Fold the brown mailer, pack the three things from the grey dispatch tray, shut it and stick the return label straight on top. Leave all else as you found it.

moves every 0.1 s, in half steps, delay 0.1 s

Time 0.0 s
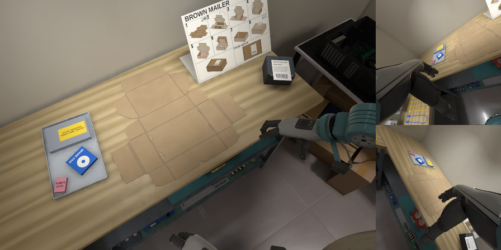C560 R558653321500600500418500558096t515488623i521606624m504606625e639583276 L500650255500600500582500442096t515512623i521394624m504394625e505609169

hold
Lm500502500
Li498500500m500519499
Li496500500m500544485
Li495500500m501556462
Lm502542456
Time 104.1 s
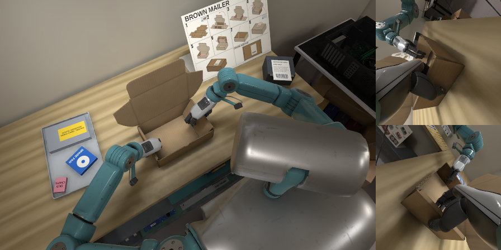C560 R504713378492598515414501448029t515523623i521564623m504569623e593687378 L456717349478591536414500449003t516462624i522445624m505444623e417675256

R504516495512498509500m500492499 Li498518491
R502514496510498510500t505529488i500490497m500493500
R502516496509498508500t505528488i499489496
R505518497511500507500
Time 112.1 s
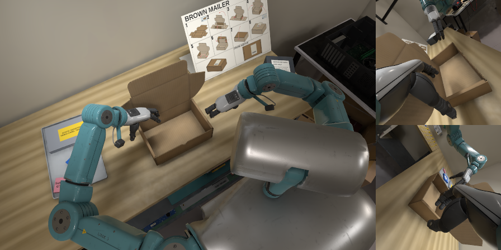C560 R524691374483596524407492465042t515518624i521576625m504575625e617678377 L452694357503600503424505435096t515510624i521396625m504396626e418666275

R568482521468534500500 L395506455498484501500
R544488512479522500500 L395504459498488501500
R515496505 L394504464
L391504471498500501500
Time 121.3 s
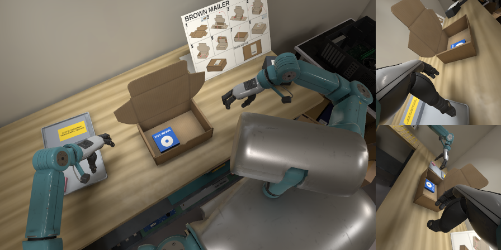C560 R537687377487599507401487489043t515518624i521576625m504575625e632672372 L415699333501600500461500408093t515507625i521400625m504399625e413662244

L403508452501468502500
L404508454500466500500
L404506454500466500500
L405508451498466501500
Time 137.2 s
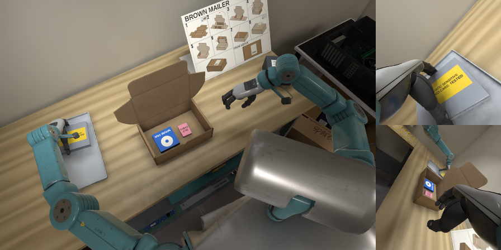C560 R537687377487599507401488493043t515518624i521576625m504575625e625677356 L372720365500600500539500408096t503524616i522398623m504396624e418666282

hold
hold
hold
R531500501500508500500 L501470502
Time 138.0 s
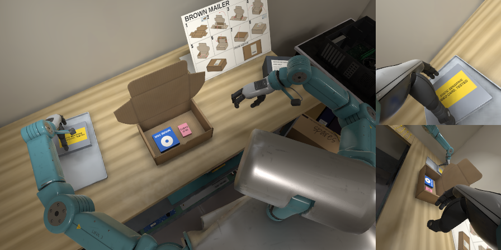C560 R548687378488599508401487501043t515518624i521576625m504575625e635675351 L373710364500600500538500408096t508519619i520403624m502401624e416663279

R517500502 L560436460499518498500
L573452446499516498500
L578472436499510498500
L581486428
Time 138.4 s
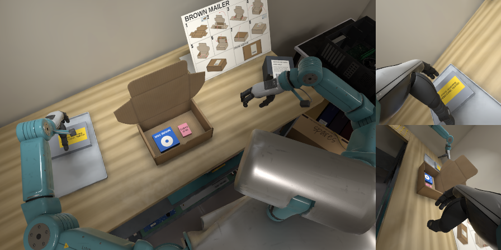C560 R554687378488599508401487506043t515518624i521576625m504575625e641673347 L384697357499600500529500404096t507519619i520404624m502401624e410659265

L580496426499502498500
L580500426
L581502428
L588502440
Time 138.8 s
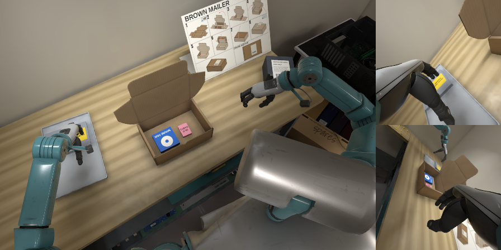C560 R554687378488599508401488506043t515518624i521576625m504575625e641673347 L401695342499600500527500404096t507519619i520404624m502401624e408657247

L596502458499498498500
L602500485
L604500509499496498500e498512540
L606500527e499516570
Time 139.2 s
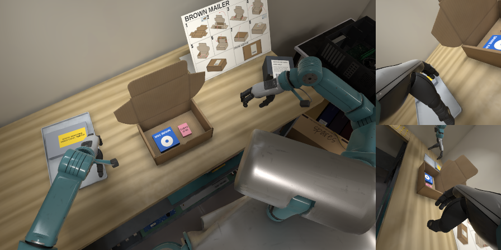C560 R554687378488599508401488506043t515518624i521576625m504575625e641673348 L421695333499600500528501404096t507519619i520404624m502401624e408655240

L602500533499496498500
L602500536499496498500
L603500535499496498500
L603498535500496500500
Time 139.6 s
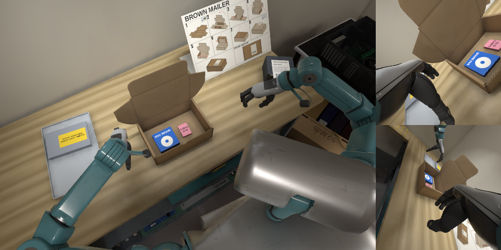C560 R553687378488599508401488506043t515518624i521576625m504575625e641673348 L442695340500600500531500405096t507519619i520404624m502401624e409660257

L602498533
L602500533500498500500e546512603
L601500534500496500500e554506601
L601500534500496500500
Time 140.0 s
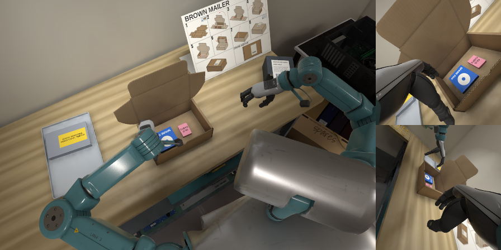C560 R553687378488599508401488506043t515518624i521576625m504575625e641673348 L464695347500600500533500406096t507519619i520404624m502401624e416664279

L597500532502496499500
L562498519
L523500508500500500500
hold
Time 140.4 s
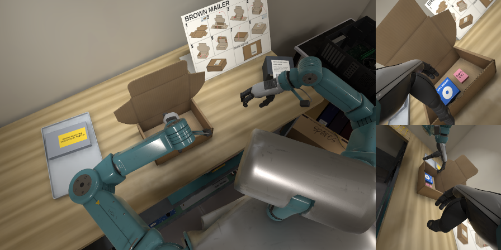C560 R554687378488599508401488506043t515518624i521576625m504575625e641673348 L482694353500600500536500407096t507519619i520404624m502401624e428665297

hold
R500500500
L475500493500508500500t507492504i501491501m502493501
L430500483500522500500t507497502i501485498m502488499
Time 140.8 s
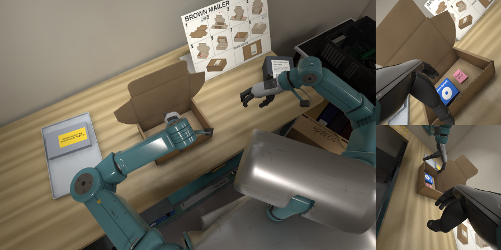C560 R554687378488599508401488506043t515518624i521576625m504575625e641673348 L483694354500600500536500407096t507519619i520404624m502401624e429665297

L395502475500534500500t506505498i501482494m502483495
L385500474500538500500t503512494i500484491m501484492e423482371
L386500476500538500500t506511494i500489493
L386500476500536500500t501505496
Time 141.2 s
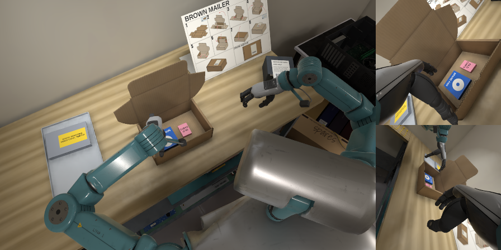C560 R553687378488599508401487506043t515518624i521576625m504575625e641673348 L464695349500600500515500401096t514522619i521386619m504384620e415663277

L385502474499536498500
L385502474500536500500
L385500481500528500500
L385500493500518500500t499500498
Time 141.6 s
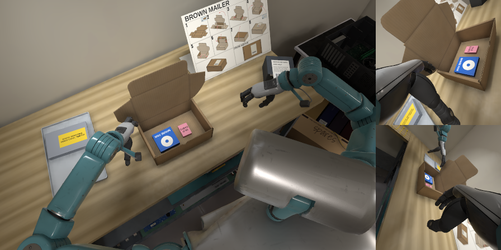C560 R553687378488599508401487506043t515518624i521576625m504575625e641673347 L440695343500600500489500401096t515527616i521380615m504379616e408659254

L386502506500502500500t500501499
L387502520501484502500
L389504528499470503500
L391508531498464501500e502498527
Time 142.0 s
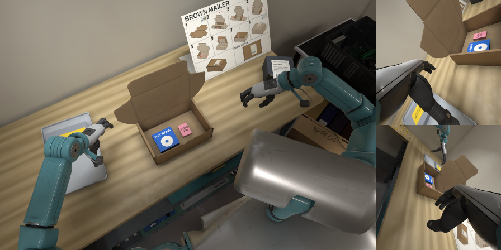C560 R553687378488599508401488506043t515518624i521576625m504575625e641673348 L416695344501600500487500401096t515527614i521380615m504379616e408658249

L391514531500460500500
L389520528501458502500
L390526525499458503500
L391526524499460503500
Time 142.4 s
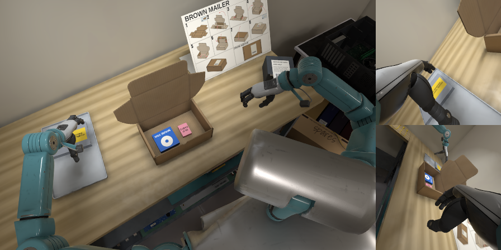C560 R553687378488599508401488506043t515518624i521576625m504575625e641673348 L393698349501600500514500401096t515527614i521380615m504379616e408659256

L416522519499468503500
L458512508
hold
hold
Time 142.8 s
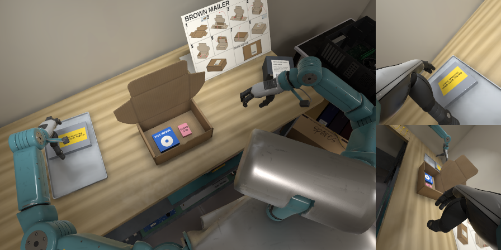C560 R553687378488599508401488506043t515518624i521576625m504575625e641673348 L375702352501600499535499406096t515527614i521380615m504379616e410660264

L501500502501500502500
hold
hold
L492526523t500498501i500502501m500502501
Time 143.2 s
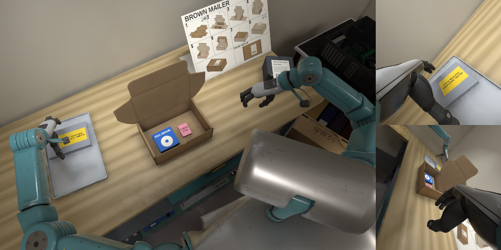C560 R553687378488599508401488506043t515518624i521576625m504575625e641673348 L375702352500600500535500406096t515527614i521380615m504379616e410660263

L485552546503498501500t500496502i500503502
L486560547t500498501i500502501
L488554535504500502500t500497501i500502501m500501500
L492544518t500501500i500499500
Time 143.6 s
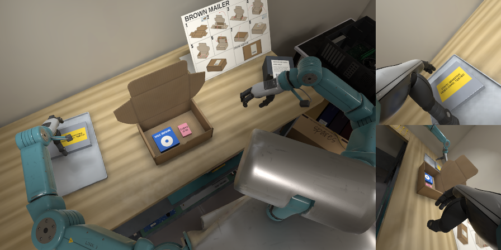C560 R553687378488599508401488506043t515518624i521576625m504575625e641673348 L373710359500600501536501407096t515525616i521382617m504381617e413663272

L497540506t500501500i500499500
L499536503
L500532500
L500520500
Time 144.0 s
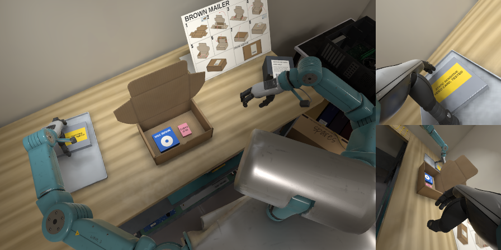C560 R553687378488599508401488506043t515518624i521576625m504575625e641673348 L372719362499600502535502407096t515525616i521381617m504381617e415667276

L500508500
hold
hold
Lt492501500i501508505m500508507
L500500500t485493503i501518507m499515506
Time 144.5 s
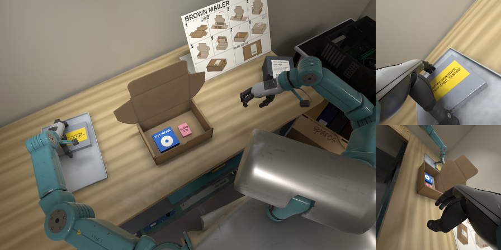C560 R553687378488599508401488506043t515518624i521576625m504575625e641673348 L372721362499600502535502407096t515525616i521381617m504381617e416668276

Lt486484506i501520507m499518505
Lt493480506i500512505m499519503
Lt500470507i499512504m499519502
Lt504457508i499521504m499520501
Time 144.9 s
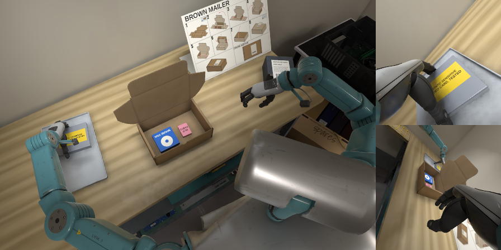C560 R553687378488599508401488506043t515518624i521576625m504575625e641673348 L372721362499600502536502407096t502522617i522392622m504393623e416668276

Lt505458507
Lt506460507
hold
hold
L500494500t503461506
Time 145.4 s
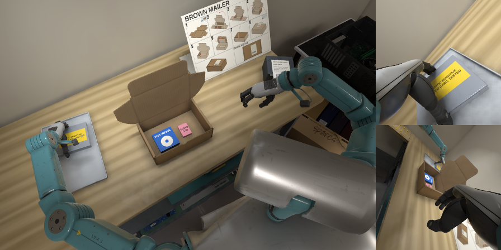C560 R553687378488599508401488506043t515518624i521576625m504575625e641673348 L372721362499600502535503406096t504518619i522392622m504392623e416668276

L501486502
L499470503
L500456500
L500442500e490470494
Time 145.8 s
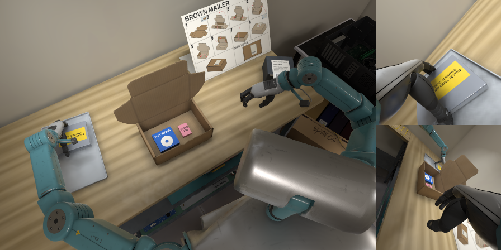C560 R553687378488599508401488506043t515518624i521576625m504575625e641673348 L372719362499600502535502406096t505517620i522390621m504391623e415667276

L500438500
L500456500
hold
hold
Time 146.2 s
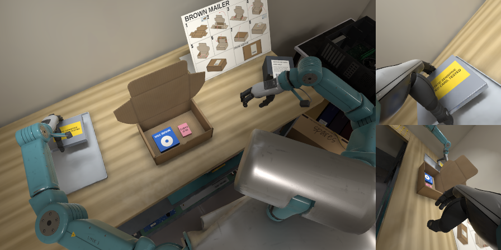C560 R553687378488599508401488506043t515518624i521576625m504575625e641673348 L372708362499600502535503407096t505517620i522390621m504391623e414662275

hold
hold
L522468482500510500500
L547440466499522498500
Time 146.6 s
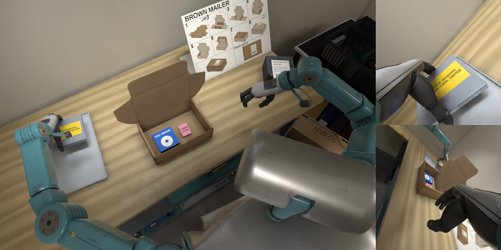C560 R553687378488599508401488506043t515518624i521576625m504575625e641673348 L372707362499600502535502406096t505517620i522390621m504391623e414662275

L567434447500526500500
L578452439497522499500
L584472433
L586484429499500498500
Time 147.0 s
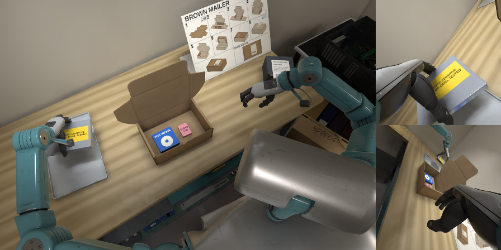C560 R553687378488599508401488506043t515518624i521576625m504575625e641673348 L387696351499600502520502402096t505517620i522390621m504391623e409659260

L587494427499492498500
L589498430499486498500
L593500441498486497500
L599498456498488497500
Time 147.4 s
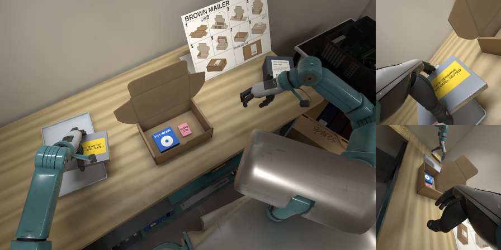C560 R553687378488599508401488506043t515518624i521576625m504575625e641673348 L405695336499600501526502404096t505517620i522390621m504391623e408656242

L606498483499492498500
L610498506499494498500e498508540
L609498525499496498500e499516570
L607498533e505524588
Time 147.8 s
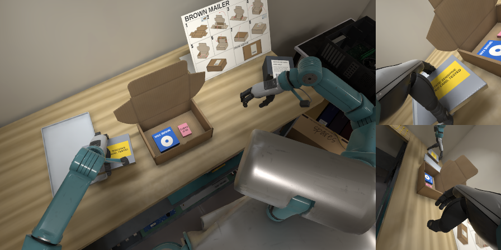C560 R553687378488599508401488506043t515518624i521576625m504575625e641673348 L427695334500600501532501405096t505517620i522390621m504391623e408656241

L606498536500498500500e512526600
L606498536499498498500e519522605
L606498536499498498500e528520608
L606498536e539518611
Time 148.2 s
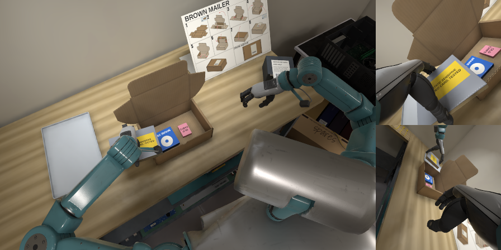C560 R553687378488599508401488506043t515518624i521576625m504575625e641673348 L450695342500600500534500406096t505517620i522390621m504391623e410661261

L606498536500498500500e548514611
L606498536e558510608
L605496534500498500500e566508603
L599498531e568504590
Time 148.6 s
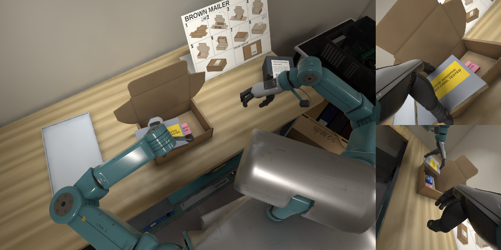C560 R553687378488599508401488506043t515518624i521576625m504575625e641673348 L472695350500600500535500406096t505517620i522390621m504391623e419664284

L563498521
hold
hold
hold
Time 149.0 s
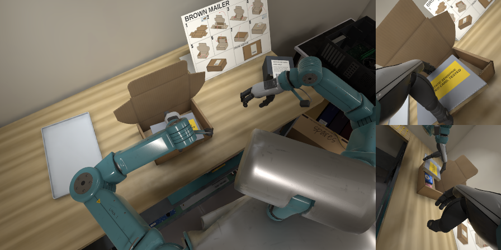C560 R553687378488599508401488506043t515518624i521576625m504575625e641673348 L483694354500600500536500407096t505517620i522390621m504391623e428664297

hold
B500500505
B499499519
L499498498500498500500 B498498535
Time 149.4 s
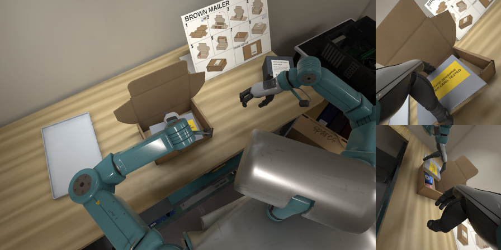C560 R552687378488599508401488504043t515518624i521576625m504575625e641673348 L481694353500600500537500407096t505517620i522390621m504391623e428664296

B498498544
L500498500 B499499540
B499499524
hold
